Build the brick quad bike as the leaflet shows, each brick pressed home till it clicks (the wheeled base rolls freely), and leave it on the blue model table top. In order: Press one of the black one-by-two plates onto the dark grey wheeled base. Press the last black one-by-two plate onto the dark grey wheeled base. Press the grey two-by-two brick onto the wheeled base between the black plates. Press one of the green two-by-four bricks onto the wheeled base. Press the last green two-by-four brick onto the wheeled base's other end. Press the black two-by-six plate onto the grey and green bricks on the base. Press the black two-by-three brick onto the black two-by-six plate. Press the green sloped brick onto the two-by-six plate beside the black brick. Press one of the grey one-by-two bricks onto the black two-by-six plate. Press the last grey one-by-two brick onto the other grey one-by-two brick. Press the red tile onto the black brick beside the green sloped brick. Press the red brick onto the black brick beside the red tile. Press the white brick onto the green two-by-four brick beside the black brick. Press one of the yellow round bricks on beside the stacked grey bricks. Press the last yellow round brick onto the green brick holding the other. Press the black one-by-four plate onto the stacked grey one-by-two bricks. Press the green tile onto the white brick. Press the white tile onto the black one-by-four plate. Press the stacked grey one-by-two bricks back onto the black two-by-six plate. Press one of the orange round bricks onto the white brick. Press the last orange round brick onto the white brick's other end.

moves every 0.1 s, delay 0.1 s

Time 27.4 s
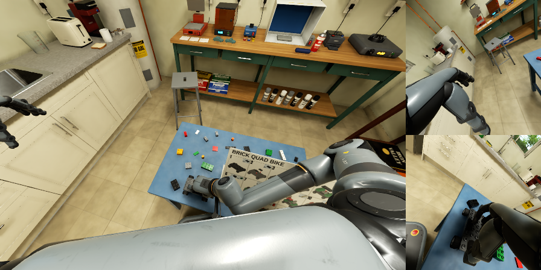C554 R496662286506600501412505547025t518518607i527575609m506544575r487541566e598580289 L369573312500600500513500401096t517513622i529394623m506393625r482393621e380585222 E493555

Re497495507
hold
R500500500
hold
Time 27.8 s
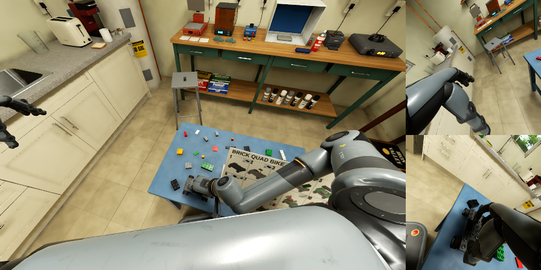C554 R496662286506600501412505547025t518518607i527575609m506544575r487541566e596577294 L369573312500600500513500401096t517513622i529394623m506393625r482393621e380585223 E493555

R500497501t500504501i500495500
R499488501500498500500
R497478504500495500500t500504500i500495500
R492469510500490501500t500503500i500497500
R484467520500485501500e490462527
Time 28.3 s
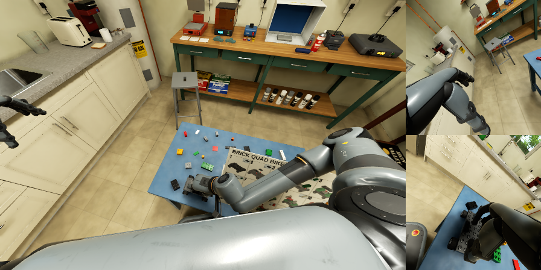C554 R496657287506600501410505544019t518521608i526570609m506544575r487541566e596574296 L369573312500600500513500401096t517513622i529394623m506393625r482393621e380585223 E493555

R473474534500481500500t500502500
R465483545500478500500t500499499i500498499
R463491551499477500500t500499500i500499500
R468496553499477500500t500500499i500499500
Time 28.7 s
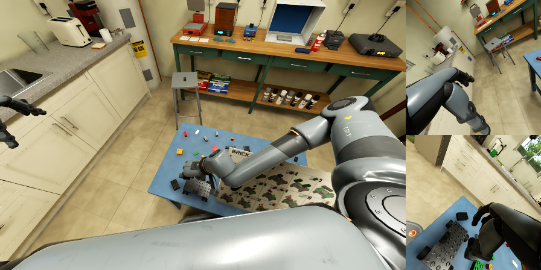C554 R486647300505600503402504518016t518524608i526568609m506544575r487541566e587557309 L369573312500600500513500401096t517513622i529394623m506393625r482393621e380585223 E493555

R480498558499477501500t500503499i500497499m500500498r500500499
R495499560500478501500t500502500i500501500m500500501r500500501
R510497563501479501500m500500501e424441502
R523496561501479501500m500500501r500500501e446469497
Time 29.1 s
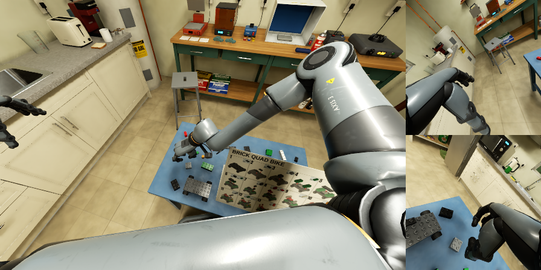C554 R477646323503600503401503484014t518525607i526566608m506544574r487541566e560532320 L369573312500600500513500401096t517513622i529394623m506393625r482393621e380585222 E493555

R534497551499478500500e488502500
R545499540499478499500e515519504
R558502526499478499500e527519503
R563502513499478500500e533514500
